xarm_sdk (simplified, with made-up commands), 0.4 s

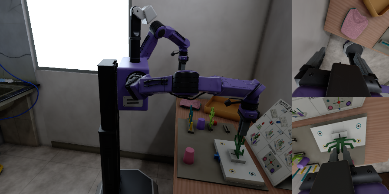R 564 -367 183, 0 0 -100, -20 -98 0, 19. L 428 402 291, 0 0 -100, 0 -100 0, 94. Base. Camera 71 -1102 639, 4 93 -37, 100 -3 3
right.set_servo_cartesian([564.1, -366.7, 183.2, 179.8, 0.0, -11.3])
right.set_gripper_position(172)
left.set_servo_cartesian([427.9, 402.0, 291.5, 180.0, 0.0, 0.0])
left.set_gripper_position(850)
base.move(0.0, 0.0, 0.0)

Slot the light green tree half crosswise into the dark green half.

right.set_servo_cartesian([564.1, -366.7, 183.3, 179.7, 0.0, -11.3])
right.set_gripper_position(325)
left.set_servo_cartesian([427.8, 402.3, 291.4, 180.0, 0.0, 0.0])
